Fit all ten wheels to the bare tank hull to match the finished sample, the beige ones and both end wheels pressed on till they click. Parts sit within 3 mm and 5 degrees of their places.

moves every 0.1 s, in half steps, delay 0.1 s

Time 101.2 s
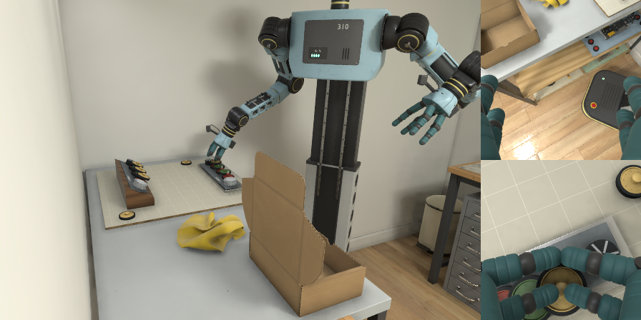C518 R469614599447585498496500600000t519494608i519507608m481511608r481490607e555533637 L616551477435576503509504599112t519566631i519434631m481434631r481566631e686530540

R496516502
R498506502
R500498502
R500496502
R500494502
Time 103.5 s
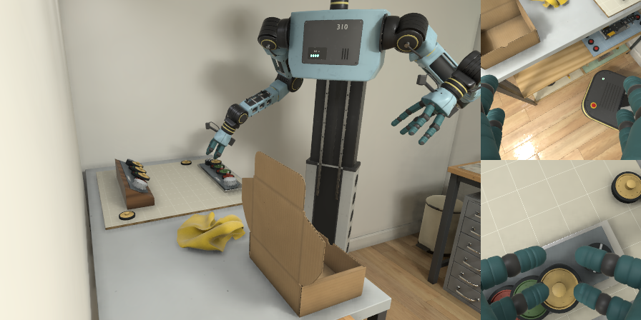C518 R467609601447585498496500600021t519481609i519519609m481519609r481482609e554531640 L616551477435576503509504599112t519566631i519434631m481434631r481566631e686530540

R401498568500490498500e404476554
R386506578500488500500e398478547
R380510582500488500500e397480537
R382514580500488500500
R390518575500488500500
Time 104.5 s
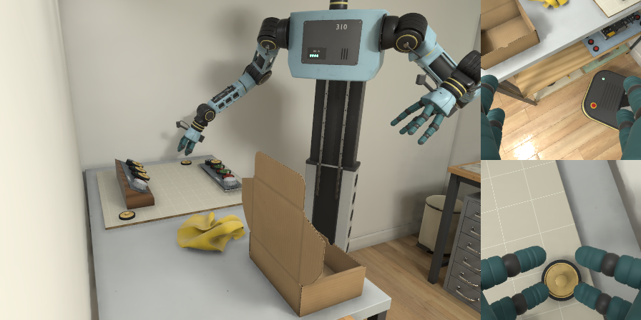C518 R433615624448585491483500599021t519481609i519519609m481519609r481482609e521525650 L615551478435576503509504599112t519566631i519434631m481434631r481566631e686530540

R502502500
hold
hold
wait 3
R502500498
hold
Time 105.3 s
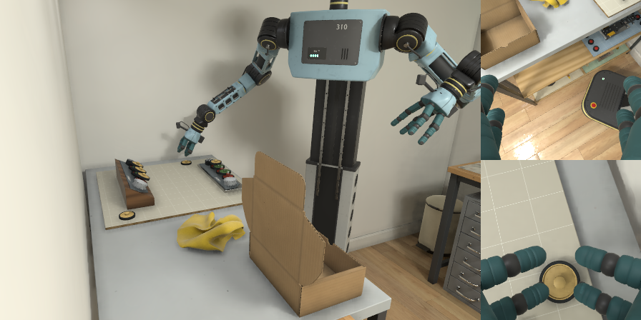C518 R434616624448585491483500599021t519481609i519519609m481519609r481482609e521525650 L615551478435576503509504599112t519566631i519434631m481434631r481566631e686530540

hold
hold
R500516498
R498532498
R498540498
R498536498
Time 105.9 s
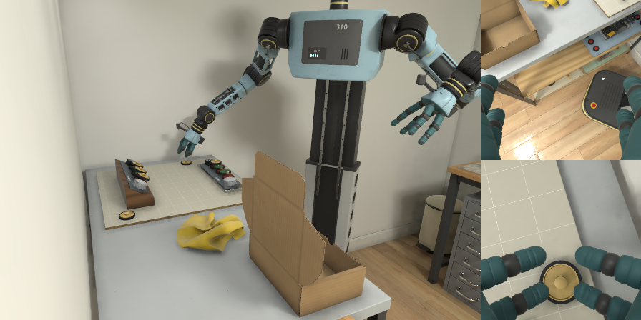C518 R434619624448585491483500599021t519481609i519519609m481519609r481482609e520527648 L615551478435576503509504599112t519566631i519434631m481434631r481566631e686530540

R500526500
hold
R502504500
Rt500505500i500495500m500495500r500505500
hold
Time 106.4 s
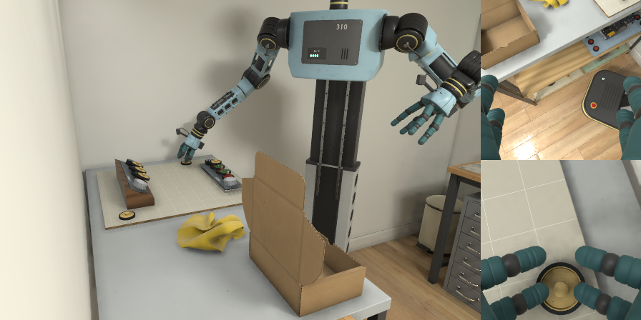C518 R434623624448585491483500599021t519481609i519519609m481519609r481482609e520529647 L615551478435576503509504599112t519566631i519434631m481434631r481566631e686530540

Rt500505500i500495500m500495500r500505500
Rt500505500i500495500m500495500r500505500
Rt500505500i500495500m500495500r500505500
Rt500505500i500495500m500495500r500505500
Rt500505500i500495500m500495500r500505500
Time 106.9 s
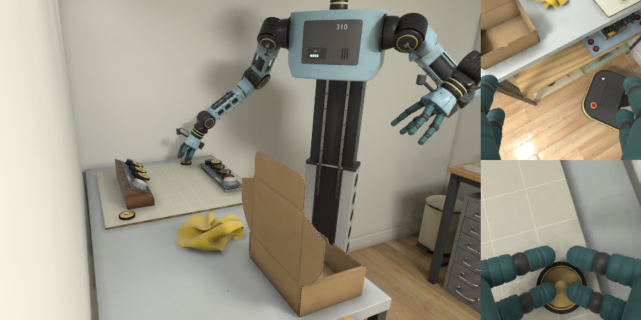C518 R434623624448585491483500599005t519490609i519511609m481511609r481490609e520529647 L615551478435576503509504599112t519566631i519434631m481434631r481566631e686530540

Rt500505500i500495500m500499500r500501500
R500498500t500501500i500499500r500501499
R500484500t500501498i500498498m500496497r500504497e499488510
R504466496500498500500t500500498i500499498m500497497
R522442478500494500500t500501498i500498498m500496497r500504497
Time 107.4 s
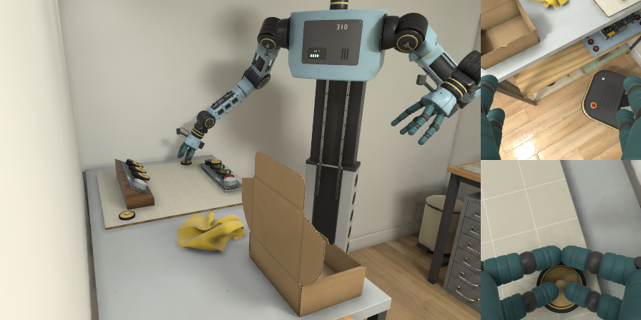C518 R434622624448585491483500599000t519494609i519507609m481510610r481490610e520528648 L615551478436576503509504599112t519566631i519434631m481434631r481566631e686530540

R544428456500488500500i500499499m500497498e554476524
R569430434500482500500e583494509
R583438419500480500500e603514489
R591450412500476500500r500503498e604522477
R594460406500476500500e593514478
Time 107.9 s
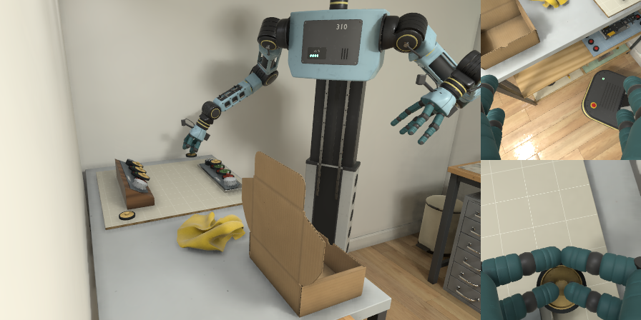C518 R445609613449585487474500597000t519494608i519507608m481510610r481491610e536527649 L615551478436576503509504599112t519566631i519434631m481434631r481566631e686530540

R594470406500474500500
R596478404500474500500
R598486403498474500500
R598492403498474500500e553498484
R595504408498476498500
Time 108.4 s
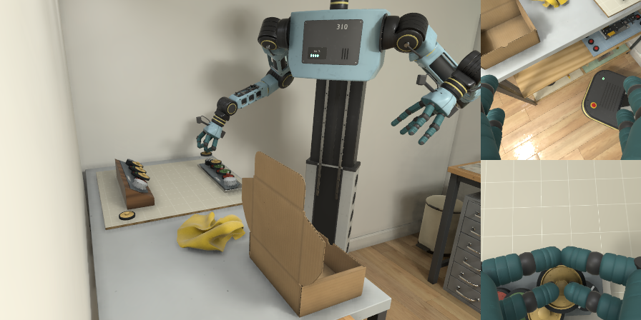C518 R464604594451585479458499591000t519494608i519507608m481510610r481491610e550527645 L615551478436576503509504599112t519566631i519434631m481434631r481566631e686530540

R583516419498478498500
R559528441498484498500
R535534465
R515528485
hold
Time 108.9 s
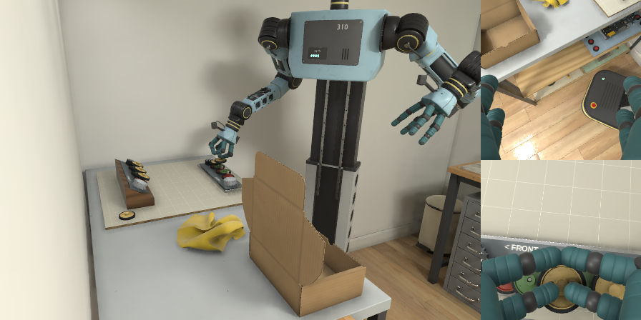C518 R477607581455585473448499585000t519494608i519507608m481510610r481491610e555530641 L616551477435576503509504599112t519566631i519434631m481434631r481566631e686530540

R500506498500498500500
hold
hold
hold
hold
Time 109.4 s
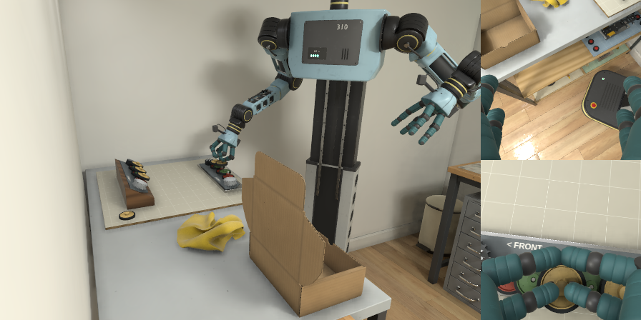C518 R478609580455585472447500585000t519494608i519507608m481510610r481491610e555530641 L615551478435576503509504599112t519566631i519434631m481434631r481566631e686530540

R498502502
R496502502
hold
R498500502
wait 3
R500502500
R502504500
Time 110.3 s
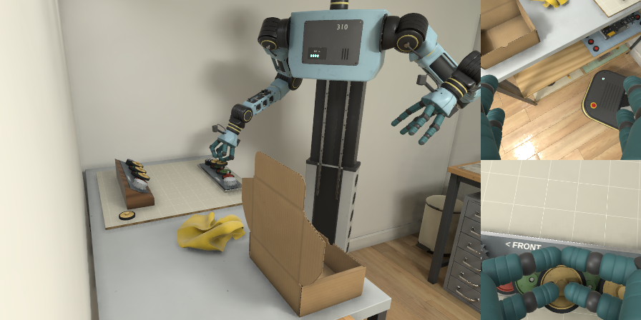C518 R478609581455585472447500585000t519494608i519507608m481510610r481491610e555530641 L615551478435576503509504599112t519566631i519434631m481434631r481566631e686530540

R502510500
R500514500
R498518500
R498518500
R500514500
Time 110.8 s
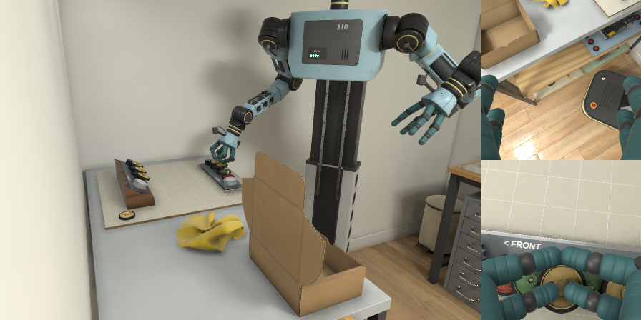C518 R478612581455585472447500585000t519494608i519507608m481510610r481491610e555531640 L615551478435576503509504599112t519566631i519434631m481434631r481566631e686530540

hold
hold
hold
R498508500
R496516498
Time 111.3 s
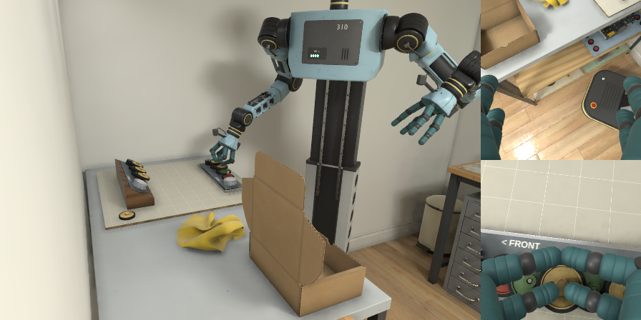C518 R478613581455585472447500585000t519494608i519507608m481510610r481491610e555531639 L615551478435576503509504599112t519566631i519434631m481434631r481566631e686530540

R496520498
R496524498
R496524498
R496520500
R498510500
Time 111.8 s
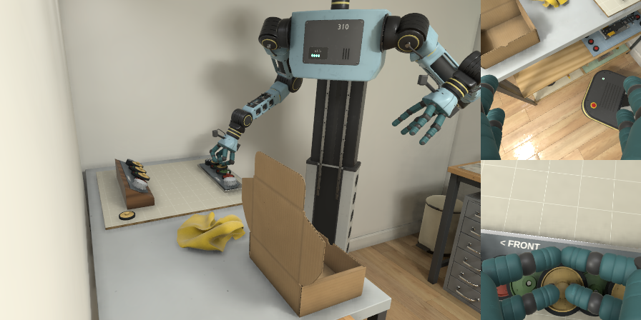C518 R478614580455585472447499584000t519494608i519507608m481511607r481491607e554532639 L616551478435576503509504599112t519566631i519434631m481434631r481566631e686530540

R500500502
R500496502
R500494502e502492506
R500496502
hold
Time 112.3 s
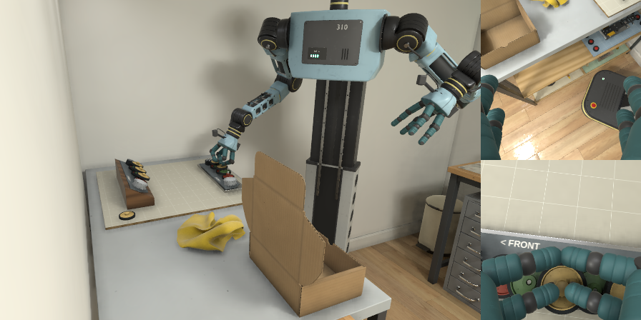C518 R478613581455585472447499585000t519494608i519507608m481511610r481491609e554531640 L615551478435576503509504599112t519566631i519434631m481434631r481566631e686530540

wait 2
Rt500499500i500500499m500498498r500502498
Rt500495501i500505500m500502499r500498499
Rt500490501i500510501m500506499r500493499
Rt500490501i500510501m500508500r500491500
Rt500493500
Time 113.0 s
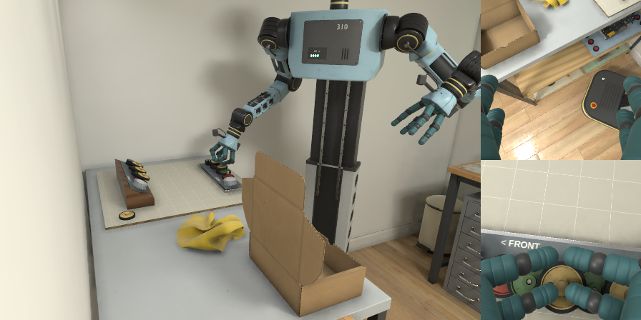C518 R478613581455585472447500585010t519487609i519513609m481514609r481487609e554531640 L615551478435576503509504599112t519566631i519434631m481434631r481566631e686530540

Ri500504500
hold
hold
R498492500
R498480498
R489464487500498500500
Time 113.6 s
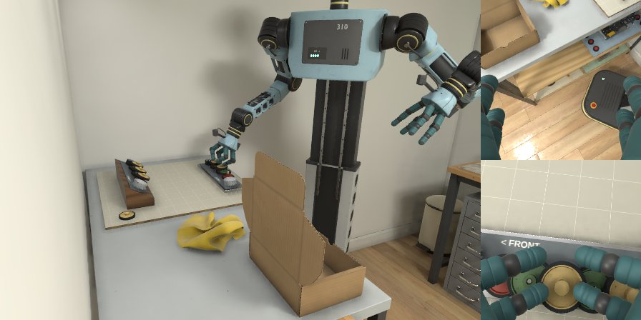C518 R478612581455585472447500585021t519482609i519519609m481519609r481481609e555531640 L615551478435576503509504599112t519566631i519434631m481434631r481566631e686530540

R475452466500492498500
R457440443502486498500
R441434423502482498500e416534499
R434428411502478498500
R430428406502476496500
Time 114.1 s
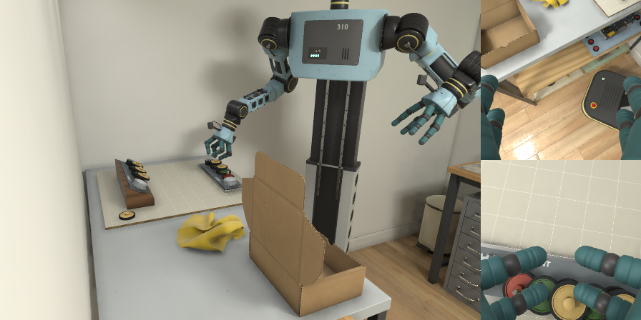C518 R471602572458585470441499581021t519482609i519519609m481519609r481481609e544535640 L616551478435576503509504599112t519566631i519434631m481434631r481566631e686530540

R430426404502476496500
R430426402502476498500
R430426402502476498500e371530447
R428426402504476498500e368520437
R428426402504476498500e370510429
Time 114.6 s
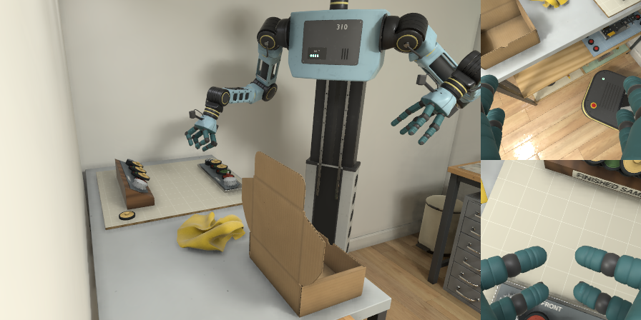C518 R457587552465587464428500570021t519482609i519519609m481519609r481481609e518542632 L615551477435576503509504599112t519566631i519434631m481434631r481566631e686530540

R428426404502476498500e377502422
R430428404502476498500e383494416
R430428404502476498500e390484411
R430428404502476498500e396476404
R432428403502476498500
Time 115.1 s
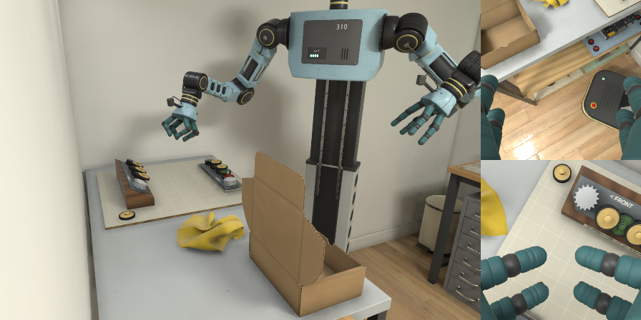C518 R443573532473588462418499557021t519482609i519519609m481519609r481481609e494541614 L615551477436576503509504600112t519566631i519434631m481434631r481566631e686530540

R432428403502476498500
R430426404502476500500
R430428404502476500500
R432428403502476500500
R432430401500476500500
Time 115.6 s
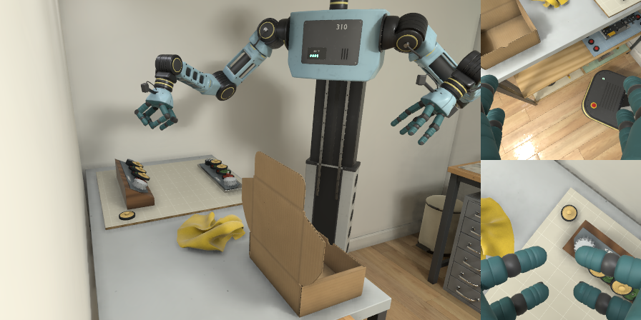C518 R428559512481590460409500542021t519482609i519519609m481519609r481481609e478531592 L615551477436576503509504600112t519566631i519434631m481434631r481566631e686530540

R432432401500476500500
R434436403500476500500
R438440409502478502500
R452456426502482502500
R470480448500488502500
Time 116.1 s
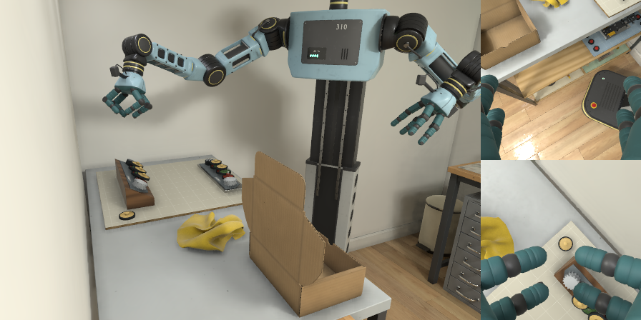C518 R414547493489591459404501527021t519482609i519519609m481519609r481481609e472511566 L615551477436576503509504600112t519566631i519434631m481434631r481566631e686530541

R486498471
hold
R500504498500498502500
hold
hold
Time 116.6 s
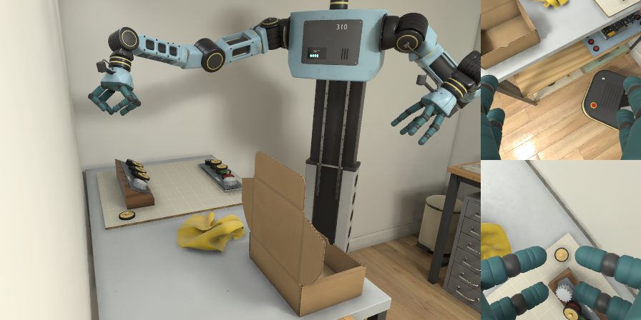C518 R411545488491591459403500522021t519482609i519519609m481519609r481481609e473505561 L615551477436576503509504599112t519566631i519434631m481434631r481566631e686530541

hold
hold
R502504502 L502504502
R502512502e500512500 L502512502e500512498
R502522502e500524500 L502522502e500524498
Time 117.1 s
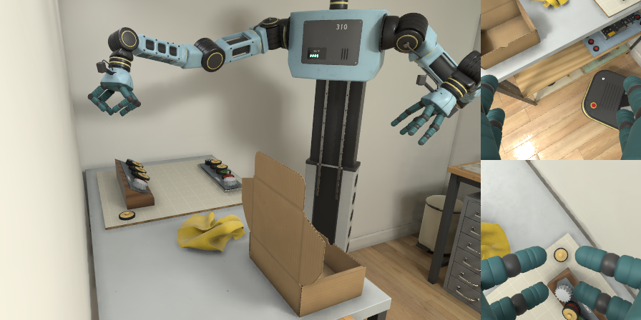C518 R411546487491591459402500522021t519482609i519519609m481519609r481481609e473505561 L615551477436576503509504600112t519566631i519434631m481434631r481566631e686530541

R502532502e500538500 L500534502e500538496
R502542502e500546500 L500542502e500546496
R502554502e502554500 L500554502e500554498
R502564502e502560500 L502564502e498558500
R502570504e502562498 L502570502e498560502
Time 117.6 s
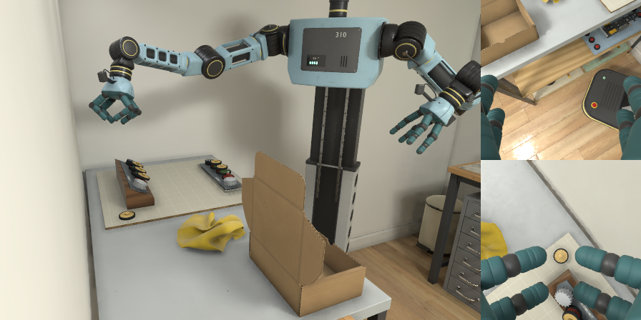C518 R411554487491591459403500522021t519482609i519519609m481519609r481481609e473515561 L615559477436576503509504599112t519566631i519434631m481434631r481566631e686540541

R502568504e502562498 L502568502e498560502
R502562504e502560498 L500562504e500558500
R502556502e500558498 L500558504e500558498
R502556502e500558498 L500556502e500560498
R502556502e500556498 L500558502e500560496
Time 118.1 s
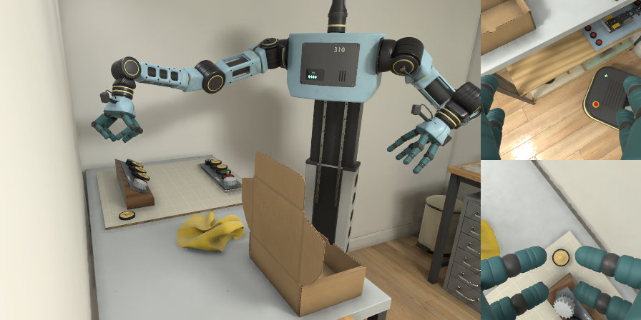C518 R411568487491591459402500522021t519482609i519519609m481519609r481481609e473527561 L615573477436576503509504600112t519566631i519434631m481434631r481566631e686552541

R500558502e500558498 L500558502e500560498
R500558502e500558498 L502560502e500560498
R502558502e500560500 L502560502e500560498
R502560502e500560500 L502560502e500560498
R502560502e502560500 L500562502e500560498
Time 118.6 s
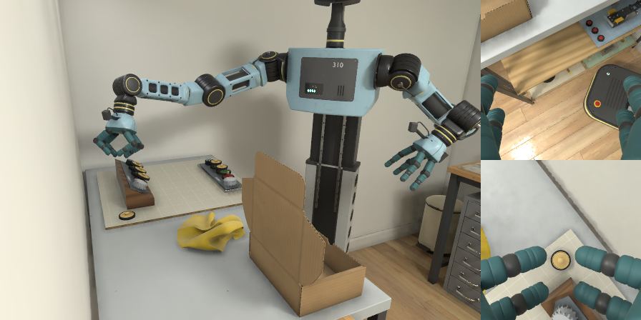C518 R411580487491591459403500522021t519482609i519519609m481519609r481481609e473539561 L615585477436576503509504600112t519566631i519434631m481434631r481566631e686564541

R500560504e502560498 L500562502e500560498
R502558502e502560498 L500560502e500560498
R502558502e502560500 L502558502e500560498
R502558502e500560500 L502558502e500560498
R502560502e500560500 L502560502e500560498
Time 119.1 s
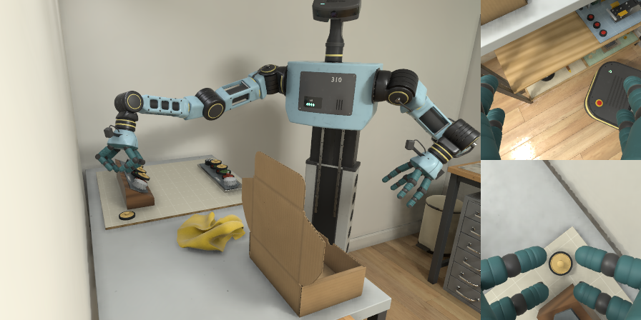C518 R411592487491591459403500522021t519482609i519519609m481519609r481481609e473551561 L615597477436576503509504600112t519566631i519434631m481434631r481566631e686576541

R500556502e500560500 L500558502e500560498
R500558502e502560498 L500560502e500560498
R500556502e502560498 L500558502e500560496
R502560502e502562500 L502560502e500560498
R502560502e500562500 L502560502e500560498
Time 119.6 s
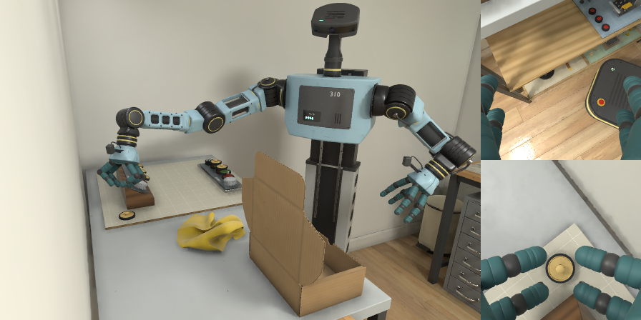C518 R411604487491591459403500522021t519482609i519519609m481519609r481481609e473563561 L615609477435576503509504600112t519566631i519434631m481434631r481566631e686588541

R502558502e500560500 L502558502e500560498
R502550502e500558500 L500552502e499560494
R502540502e500550500 L500542502e499554494
R502530502e500538500 L500530502e499540494
R500518502e500522500 L502518500e500524496
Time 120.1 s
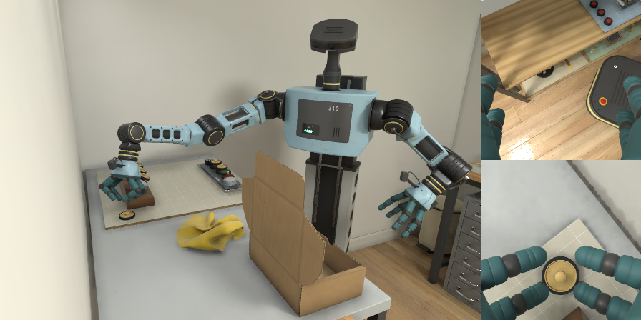C518 R411615487491591459403500522021t519482609i519519609m481519609r481481609e473575561 L615620478435576503509504599112t519566631i519434631m481434631r481566631e686600541

Re500510498 Le500510498
L502504502
R502502504
hold
hold
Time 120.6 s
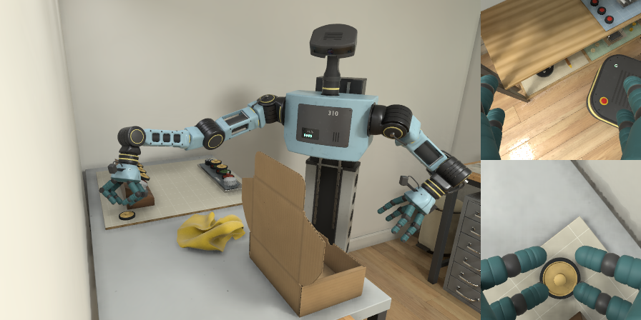C518 R411616487491591459402500522021t519482609i519519609m481519609r481481609e473576561 L615621477435576503509504599112t519566631i519434631m481434631r481566631e686601541

hold
R502516502
R502532502
R502542502
R500538502498502502500
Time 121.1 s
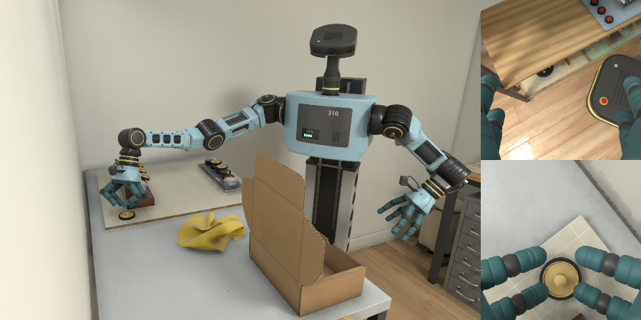C518 R411620487491591459402500522021t519482609i519519609m481519609r481481609e473577561 L615621478436576503509504600112t519566631i519434631m481434631r481566631e686601541

R502524502
hold
R502502502
Rt500505500i500495500m500495500r500505500
hold
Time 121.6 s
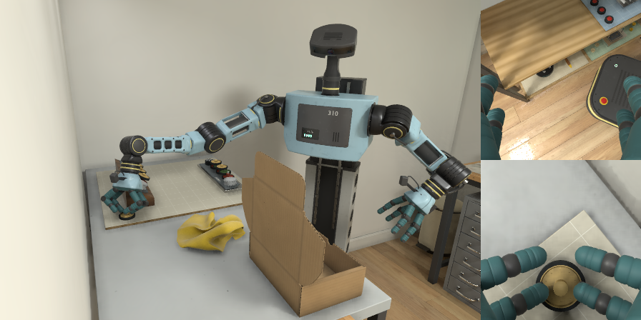C518 R411624487490590459403499523020t519482609i519519609m481519609r481482609e473579562 L615621478436576503509504599112t519566631i519434631m481434631r481566631e686601541

Rt500505500i500495500m500495500r500505500
Rt500505500i500495500m500495500r500505500
Rt500505500i500495500m500495500r500505500
Rt500505500i500495500m500495500r500505500
Rt500505500i500495500m500495500r500505500
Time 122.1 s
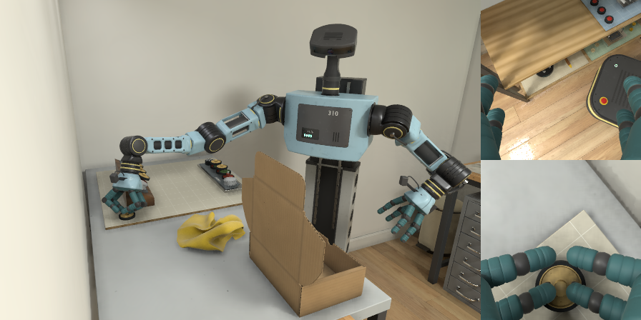C518 R411624487490590459403499523004t519490609i519511609m481511609r481489609e473579562 L615622477436576503509504600112t519566631i519434631m481434631r481566631e686601541

Rt500505500i500495500m500500499r500499500
Rt500502500i500497500m500499499r500501499
R500492502t500500498i500499498m500496497r500504497
R500480502t500500498i500499498r500504498
R500462502
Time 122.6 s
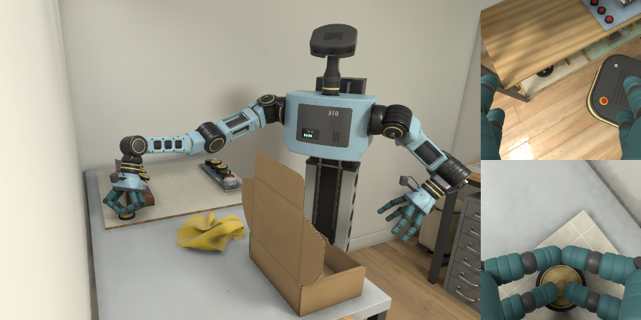C518 R411623487490591459403499523000t519494609i519507609m481510609r481490609e473579562 L615622477436576503509504600112t519566631i519434631m481434631r481566631e686601541

R502450502
R502458502
hold
hold
hold
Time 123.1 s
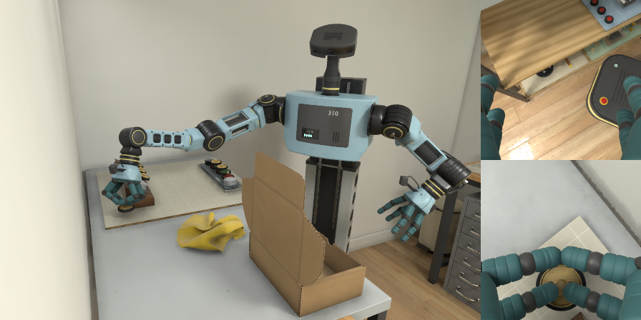C518 R411616487489590459403499523000t519494608i519507608m481510609r481490610e473577562 L615622478436576503509504600112t519566631i519434631m481434631r481566631e686601541

hold
hold
hold
R504496504
hold
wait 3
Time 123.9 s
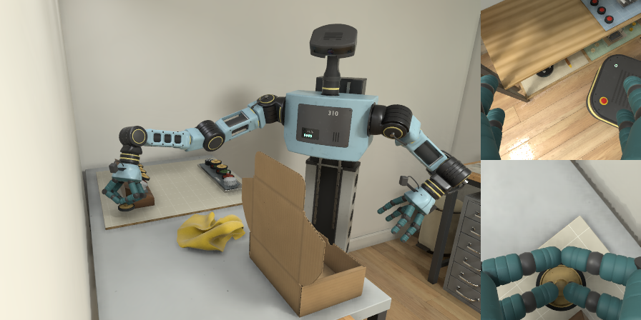C518 R411616488490590459403499523000t519494608i519507608m481510609r481490610e473577562 L615622477436576503509504600112t519566631i519434631m481434631r481566631e686601541

R502496502 L500498500
R502490502e502486496 L500492500e500492498
R502480502e502476496 L500482502e500482498
R502470502e502464496 L502470502e500470500
R502460502e502456496 L502460502e500460500
R502450502e500446496 L502450502e500450498
R502438502e500440496 L500440502e502442496
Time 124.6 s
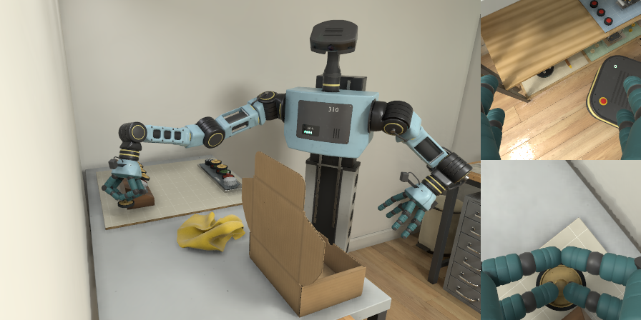C518 R411611487490590459403499523000t519494608i519507608m481510609r481490610e473571562 L615617477436576503509504599112t519566631i519434631m481434631r481566631e685595541

R502430502e500434498 L500430502e503440494
R502426502e500434496 L500428502e503440494
R502432504e500436496 L502432502e501442494
R502438504e500438498 L502438502e502442496
R502442502e500438498 L502442502e500442498
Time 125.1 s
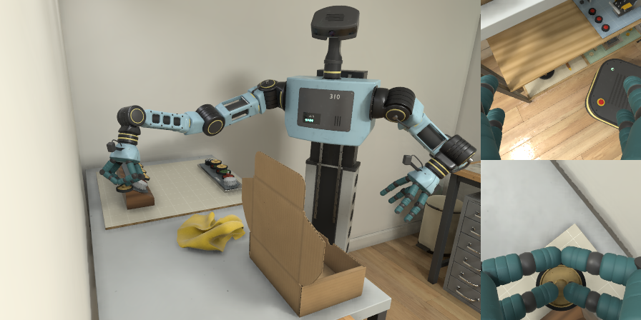C518 R411598487490590459403499523000t519494608i519507608m481510609r481490610e473559562 L615603477436576503509504600112t519566631i519434631m481434631r481566631e686583540

R502442502e500438498 L500442502e500442498
R502440502e500436496 L500442502e500442498
R502438504e500436496 L500440502e502440498
R502436504e500436496 L502438502e502440498
R502436502e500436496 L502438502e502440498
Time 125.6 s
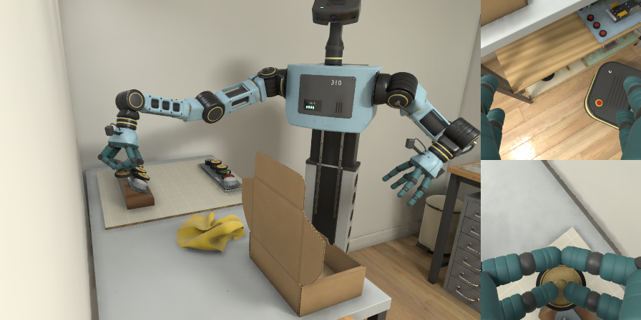C518 R411586487490591459403499523000t519494608i519507608m481510609r481490610e473547562 L615591477436576503509504600112t519566631i519434631m481434631r481566631e686571540

R502440502e500438496 L502440502e500442498
R502440502e500438496 L500442502e500442498
R502440502e500438498 L500440502e500440498
R502438504e500436498 L500440502e502440498
R500440504e500436498 L502440502e502440498
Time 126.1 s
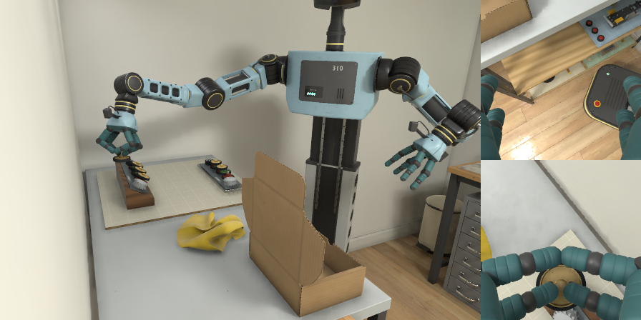C518 R411574487490590459403499523000t519494608i519507608m481510609r481490610e473535562 L615579477436576503509504600112t519566631i519434631m481434631r481566631e686559540

R502440504e500438496 L502442502e502440498
R502440502e502438496 L502440502e502440496
R502440502e502438496 L500440502e500442498
R502438502e500436496 L500438502e500440496
R502438504e500436498 L500438502e500440498
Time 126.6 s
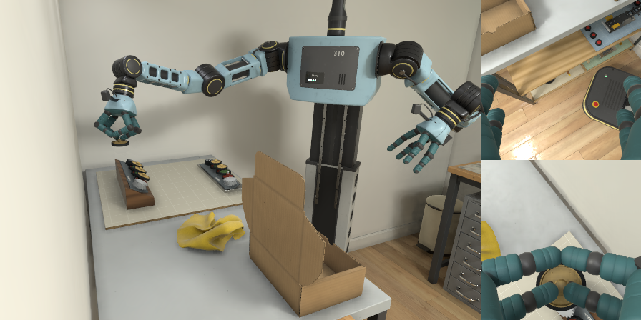C518 R411562487490590459403499523000t519494608i519507608m481510609r481490610e473523562 L615567477436576503509504600112t519566631i519434631m481434631r481566631e686547540

R502436504e500436498 L502438502e502438498
R502438504e500436496 L502438502e502440498
R502442502e500436496 L502442502e500440498
R502450502e502440496 L502450502e500442502
R502458502e502448498 L500460502e500450502
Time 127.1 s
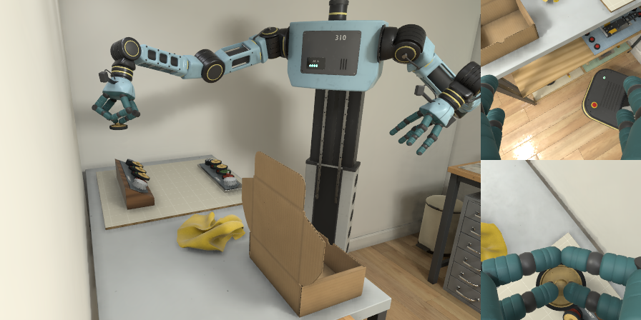C518 R411550487490590459403499523000t519494608i519507608m481510609r481490610e473511562 L615555477436576503509504599112t519566631i519434631m481434631r481566631e686535540

R502470504e502462498 L500472502e502466502
hold
L502492502
hold
hold
